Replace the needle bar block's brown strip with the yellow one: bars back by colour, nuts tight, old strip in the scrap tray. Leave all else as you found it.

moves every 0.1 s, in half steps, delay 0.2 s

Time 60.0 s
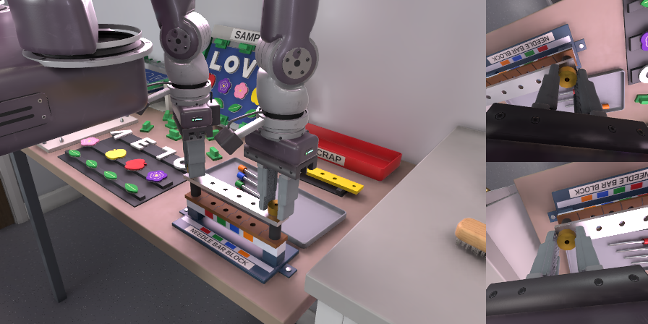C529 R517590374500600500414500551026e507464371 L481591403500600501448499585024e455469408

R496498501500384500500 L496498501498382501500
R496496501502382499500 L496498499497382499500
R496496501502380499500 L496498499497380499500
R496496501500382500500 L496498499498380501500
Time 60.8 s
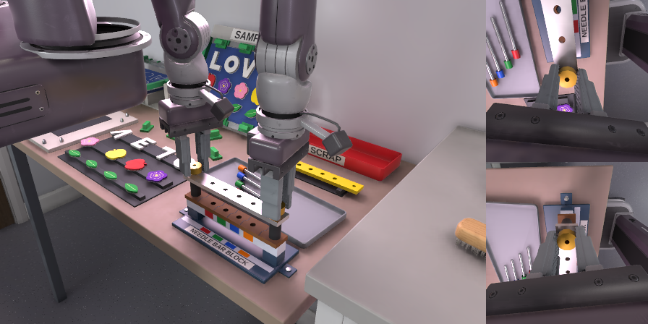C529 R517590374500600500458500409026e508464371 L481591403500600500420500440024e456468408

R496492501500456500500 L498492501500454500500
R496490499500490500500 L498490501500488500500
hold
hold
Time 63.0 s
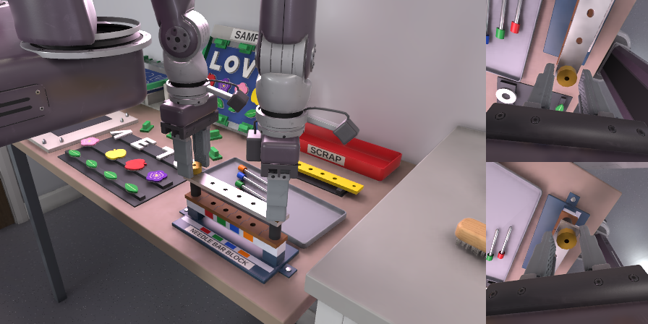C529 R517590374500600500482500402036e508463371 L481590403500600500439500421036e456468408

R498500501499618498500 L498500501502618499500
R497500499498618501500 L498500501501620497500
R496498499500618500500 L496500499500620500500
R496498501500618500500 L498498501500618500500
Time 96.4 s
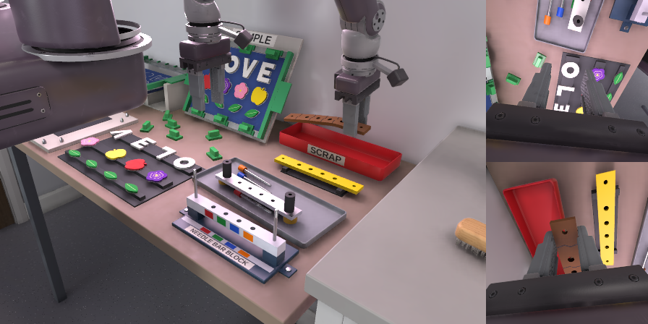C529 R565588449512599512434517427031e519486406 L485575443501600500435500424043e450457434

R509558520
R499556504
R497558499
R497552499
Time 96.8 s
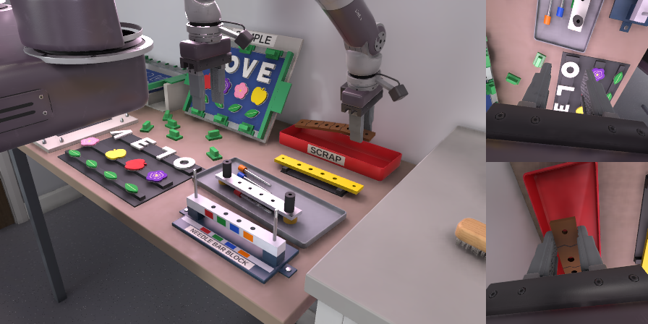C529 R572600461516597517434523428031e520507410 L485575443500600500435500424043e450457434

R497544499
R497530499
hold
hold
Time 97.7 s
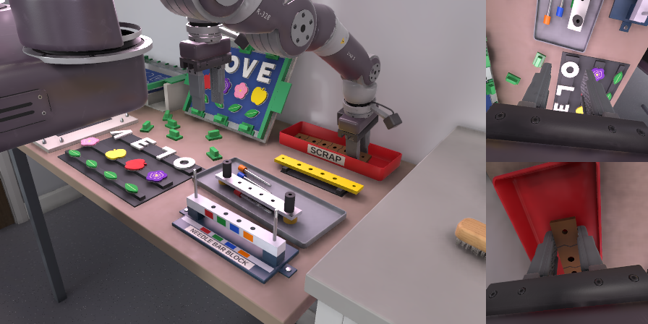C529 R572613461516597518435524428031e517527408 L485575443500600500435500424043e450457434

hold
hold
hold
hold
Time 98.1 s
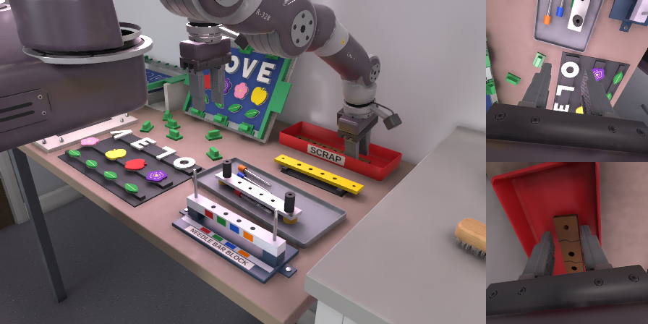C529 R572613461516597518435524428039e517528408 L485575443500600500435500424043e450457434

hold
R497488499
R497476499
R497462499
R490452495500500500511
R466450476495500504500
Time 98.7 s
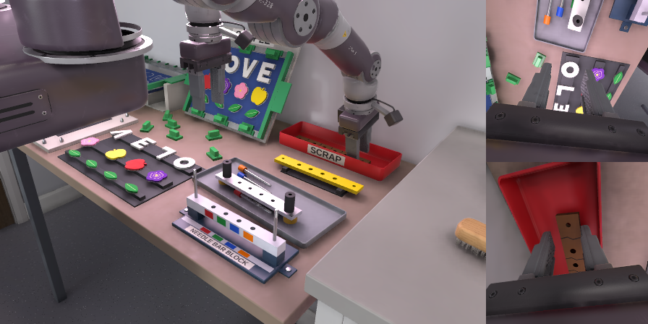C529 R572610461516597518435524428039e518524408 L485575443500600500435500424043e450457434

R438458454487500511511
R413476437482498515500
R399496427481498517500
R406508431482498517500
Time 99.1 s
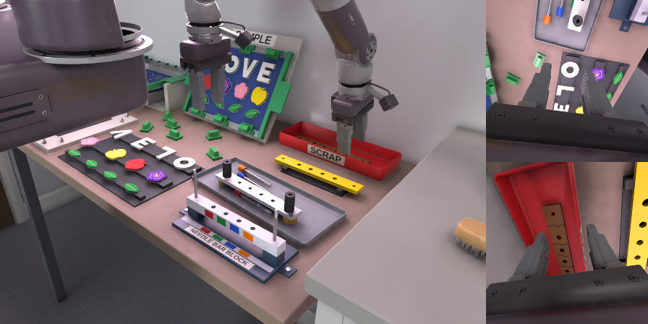C529 R561601453511599511434515426054e517498410 L485575443500600500435500424043e450457434

R423514444486498513500
R450522466491498510500
R475526483494500506500
R491518493497500503500
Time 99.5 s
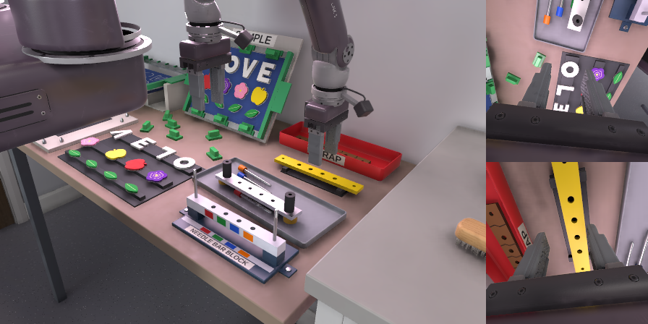C529 R546604442502600502434503425054e515492409 L485575443500600500435500424043e450457434

hold
hold
hold
R496510501500500500494
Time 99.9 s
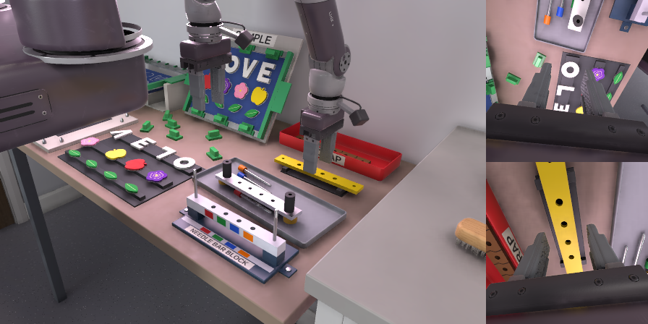C529 R545607440500600500434500425054e515494410 L485575443500600500435500424043e450457434

R497524503500500500489
R498530505
R499526503
R498516501
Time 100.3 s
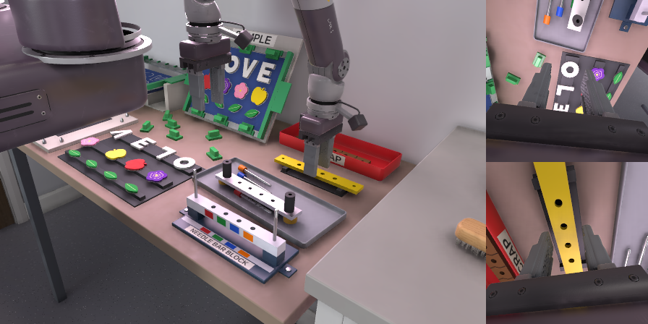C529 R544611441500600500434500425043e515497410 L485575443500600500435500424043e450457434

hold
hold
R497498499500498500500
hold
hold
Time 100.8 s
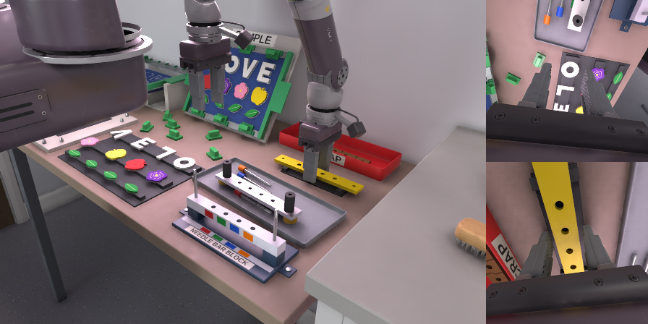C529 R544614441500600500434500425043e515501410 L485575443500600500435500424043e450457434

R498496501500500500481
hold
hold
R497498499
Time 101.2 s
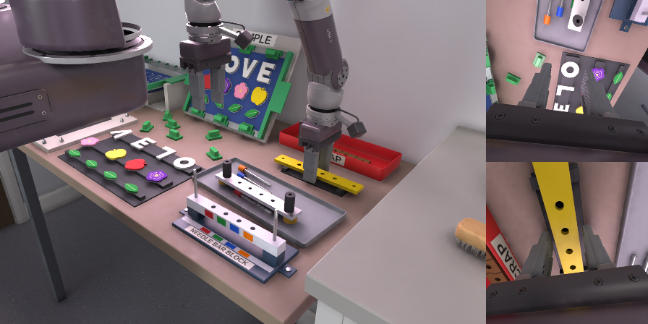C529 R544614441500600500435500424030e515501410 L485575443500600500435500424043e450457434

hold
R497496499500500500493
R497494499
R497488499
R498480501
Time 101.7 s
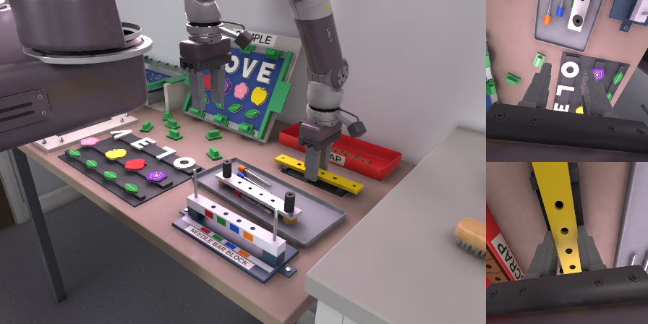C529 R544614441500600500435500424031e515501410 L485575443500600500435500424043e450457434

R498462501
R495444498
R488414489
R476392474500500500500
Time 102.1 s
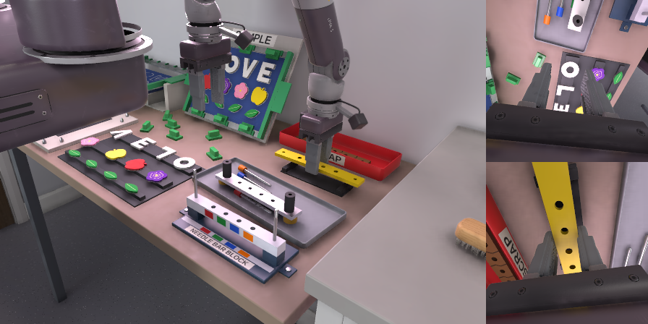C529 R544606441500600500435500424031e514494410 L485575443500600500435500424043e450457434

R453402449
R432430424
R418464410e474426469 Le499502503
R414488405
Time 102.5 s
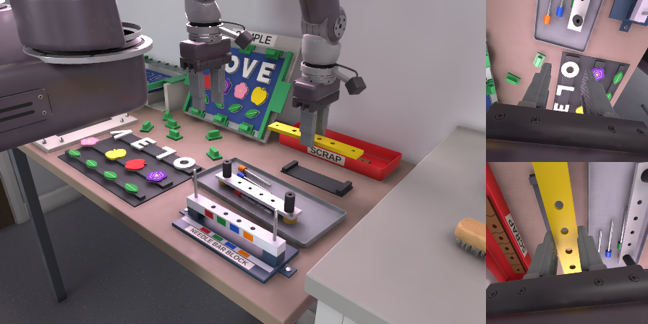C529 R537589433501600501435501424031e511476406 L485575443500600500435500424043e450457434

R412500404
R412502404
R414500405e474482467
R418500410e475490464 L497498499
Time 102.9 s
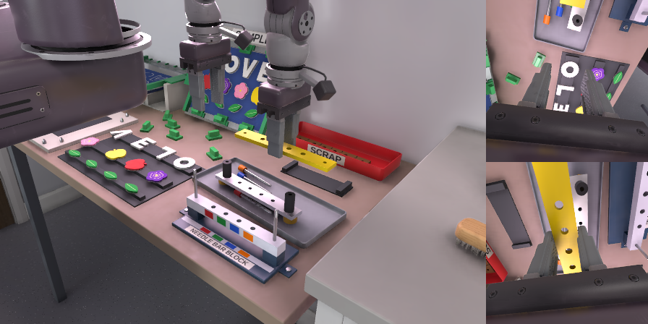C529 R520586413500600501435501424031e505463399 L485575443500600500435500424043e450457434

R435500429e486496477
R454500452e494498489
R475500477e499500496
R491500493e499502498
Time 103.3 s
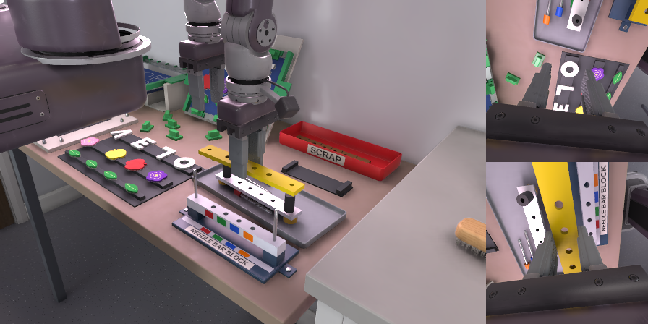C529 R505586396500600500435501424031e501460392 L485574443500600500435500424043e449458434

Re500500500
hold
R497498497
R488500485
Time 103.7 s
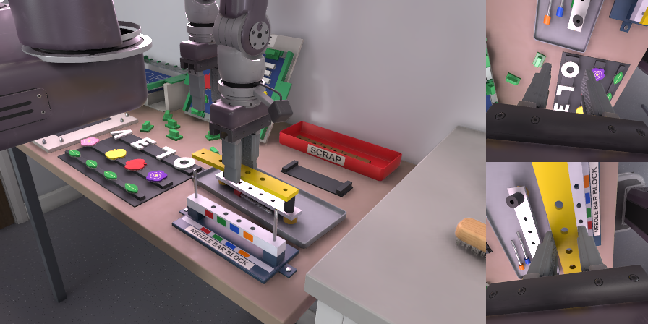C529 R503587394500600500435500424031e500460392 L485575443500600500435500424043e450458434

R481504475
R481512475
R485518482
R492520490
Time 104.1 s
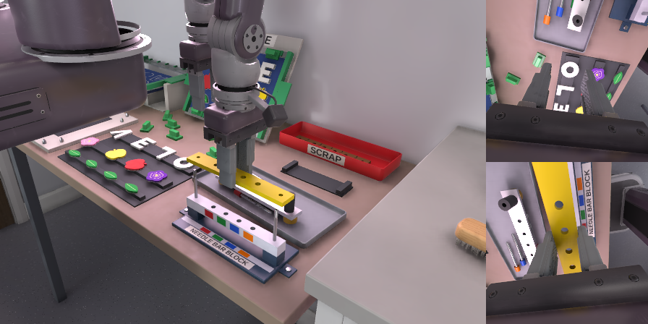C529 R500588390500600500435500424031e501461391 L485575443500600500435500424043e450458434

R494520496
R497522499
R498522501
R497514499
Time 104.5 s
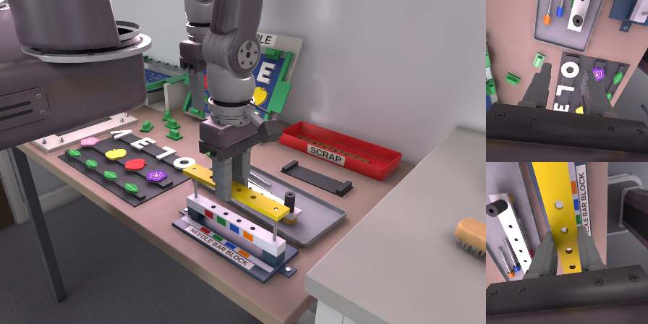C529 R500593389500600500435500424031e503465391 L485575443500600500435500424043e450458434

hold
hold
hold
R498510501
R498522501
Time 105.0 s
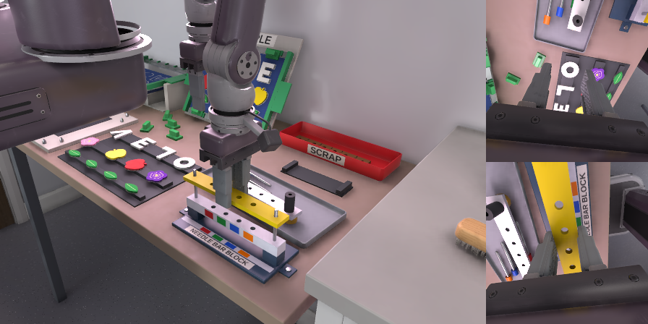C529 R500595389500600500435500424031e504469392 L485575443500600500435500424043e450458434

R498530501
R498534501
R497532499
R497526499
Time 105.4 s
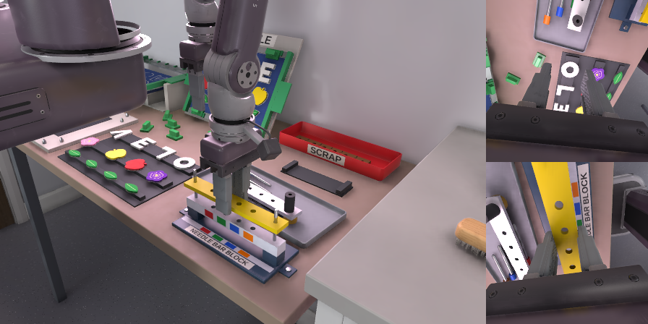C529 R500601389500600500435500424031e506475394 L485575443500600500435500424043e450458434

R496514501
hold
hold
R498498501
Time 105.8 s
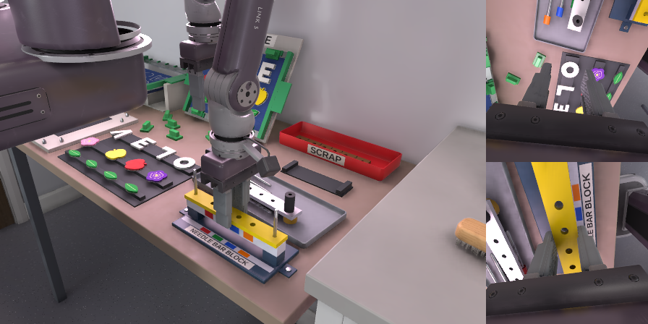C529 R500606389500600500435500424031e506479395 L485575443500600500435500424043e450457434

hold
hold
hold
R498498501500500500512
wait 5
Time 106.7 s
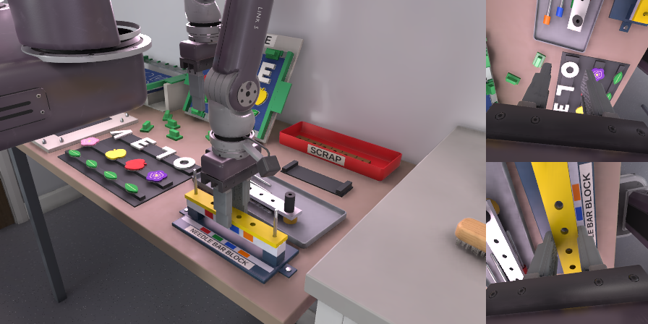C529 R500606389500600500435500424043e506479395 L485575443500600500435500424043e450458434

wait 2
R497488499 L502504495
R497474499 L507510489
R498456501 L514518480
R503442501 L520524472500500500497
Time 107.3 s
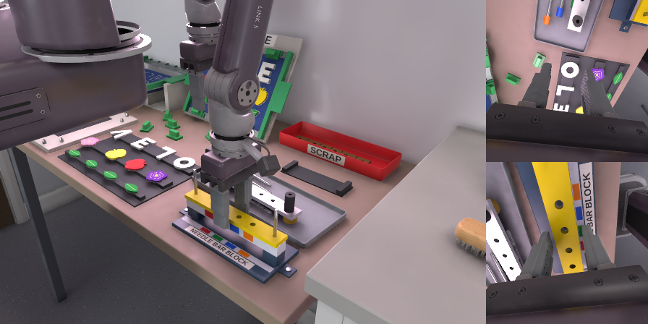C529 R500605389500600500435500424043e506478395 L485575443500600500435500424043e450458434

R525432512 L524534466
R554430528500500500497 L528544465
R580450542e516456490 L526552470
R595482550e521494495 L517554477e518528492
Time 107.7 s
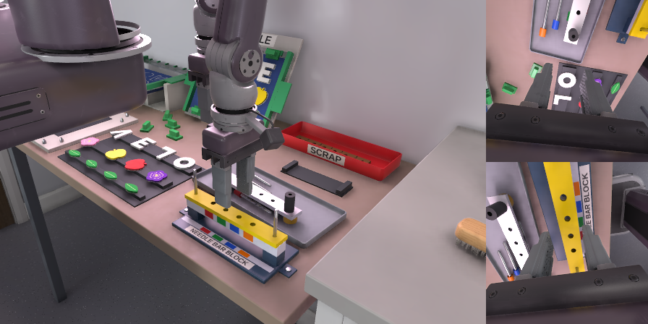C529 R504591391500600500435500424043e504462390 L490582436499600500435500424040e456466429

R587518544 L510552486
R565542535 L504548492
R534548520 L501534497
R510542505 L497522499
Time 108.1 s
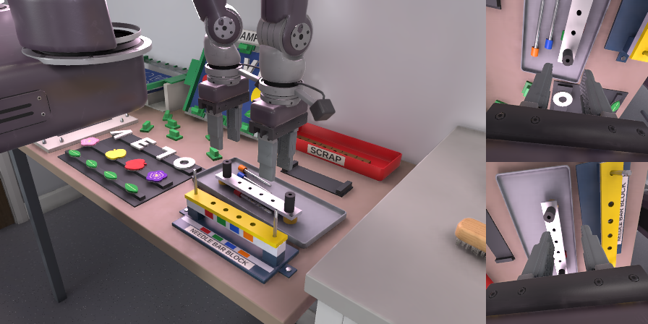C529 R520589400499600500435499424040e508463390 L494593432499600500435500424040e461474428

R500522500
R496506499
hold
hold
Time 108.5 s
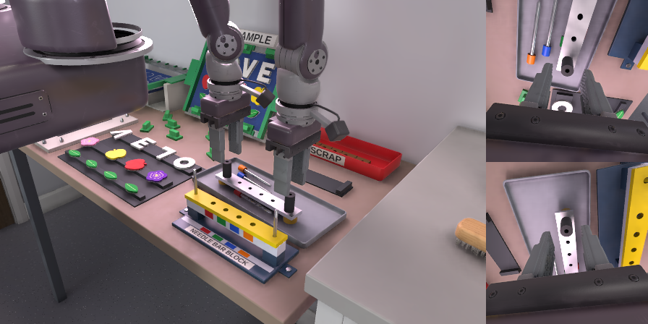C529 R525597402499600500435500424040e512472393 L494598432499600500435500424040e462479428

L498500501
hold
R497506499500502500495 L497506499500500500494
R499520498 L497518499
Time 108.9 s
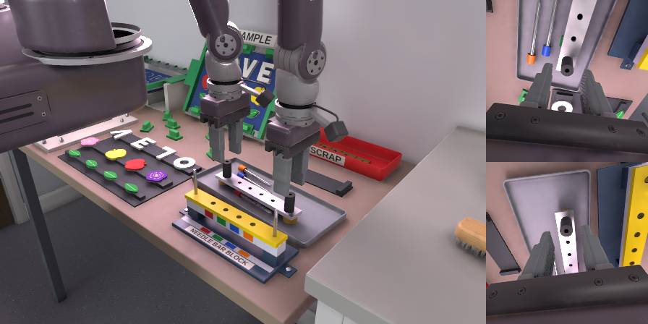C529 R525598402500600500435500424040e512472393 L494598432500600500435500424040e462479428

R499530498500500500495 L498528501499500498495
R500530500 L498532501
R500522500 L496524501
R497510499 L496510499
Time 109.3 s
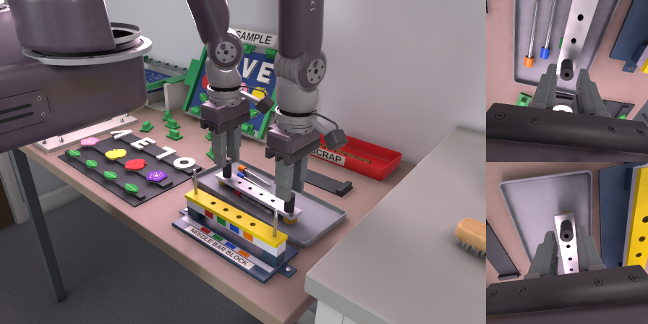C529 R526602402500600500434500425030e514476393 L494602432500600500435500424029e463482428

hold
hold
hold
hold
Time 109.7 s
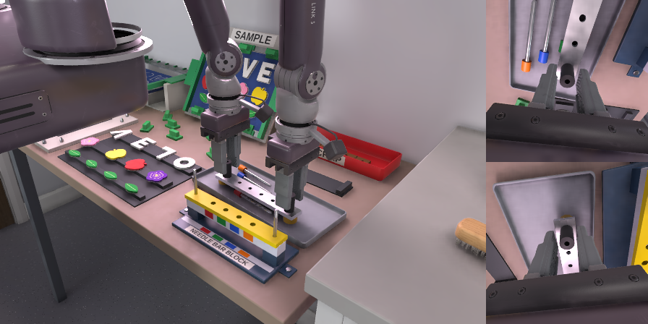C529 R526605402500600500434500425030e515479394 L494606432500600500435500424029e464485428

R500498500499500498483 L498500501500500500483
hold
hold
hold
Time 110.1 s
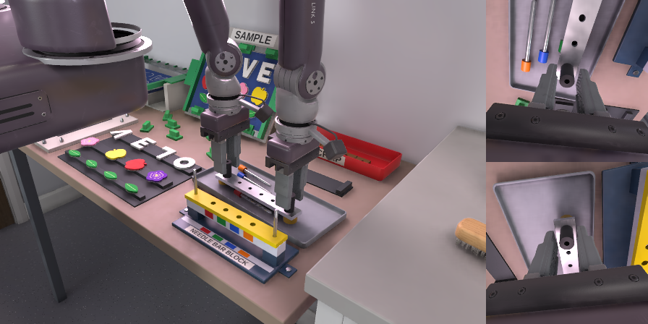C529 R526605402500600500434500424019e514479394 L494606432500600500435500424018e464485428

hold
R498496501500500500493 L497496499500500500493
R498494501500500500504 L497494499500500500504
R496488501 L498488501
R496480499 L498480501
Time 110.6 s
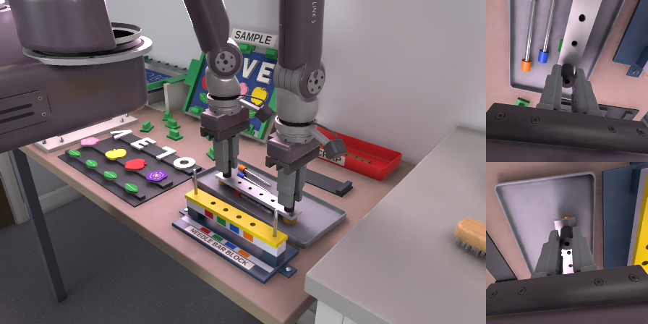C529 R526605402500600500434500425018e514479394 L494605432500600500435500424018e464485428

R497462499 L497464499
R497444497 L495446498
R492420484 L490420484
R486406467 L482402466
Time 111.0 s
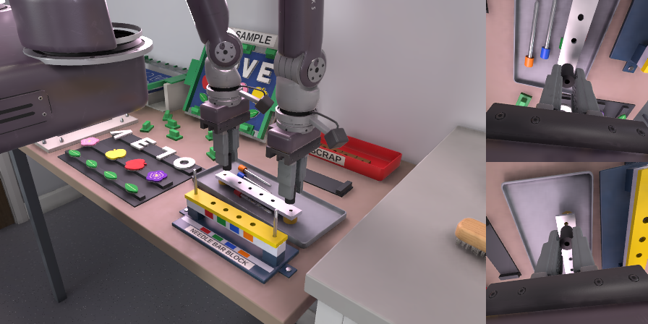C529 R526599402501600500434500424018e513475393 L494600432500600500435500424018e463481428

R478420436 L466418433
R468448407 L455448406
R467472397e491468431 L451472396
R469488405e484486429 L453488402e489486463
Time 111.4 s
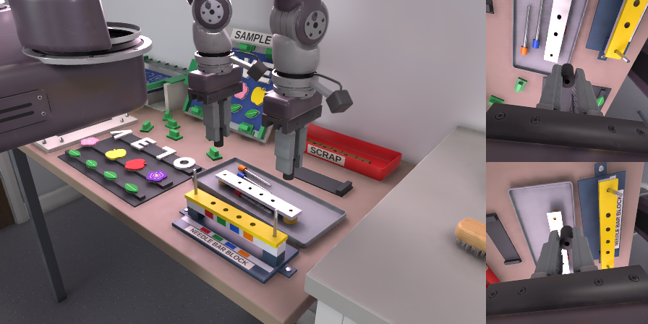C529 R523582392501600500435501424018e508458385 L489582421501600500435501424018e457465422

R477508434 L465508430
R486520467 L479522463
R494516489500500500500 L491520486
Re489508491
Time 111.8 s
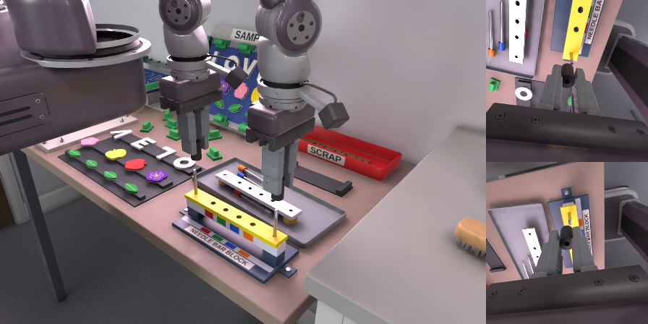C529 R517582374500600500435500424018e507456371 L481582403500600501435501424018e453461408

Re485504493
Re483504493 L496498499
Re483504493
R497498499
